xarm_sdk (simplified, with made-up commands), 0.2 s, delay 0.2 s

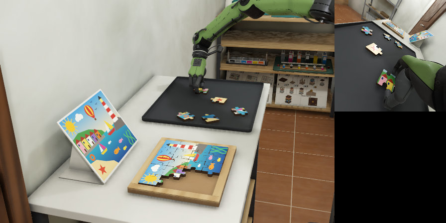R 202 -651 10, 0 2 -100, 81 59 1, 33, tips 15 14 109, 15 80 110, 7 43 74, -10 40 66. Base. Camera 1208 597 623, -51 -76 -40, -82 57 -3
arm.set_servo_cartesian([202.0, -651.1, 10.0, 179.6, -0.8, 126.1])
arm.set_gripper_position(294)
arm.move_thumb(15.4, 13.5, 109.1)
arm.move_index(15.3, 79.9, 110.1)
arm.move_middle(6.6, 43.4, 73.9)
arm.move_ring(-10.4, 40.2, 65.7)
base.move(0.0, 0.0, 0.0)

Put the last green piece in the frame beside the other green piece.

arm.set_servo_cartesian([200.9, -650.3, 6.2, 180.1, -0.2, 125.9])
arm.set_gripper_position(296)
arm.move_thumb(14.7, 13.6, 109.6)
arm.move_index(14.8, 79.8, 110.1)
arm.move_middle(6.6, 43.6, 73.6)
arm.move_ring(-9.6, 40.8, 65.1)
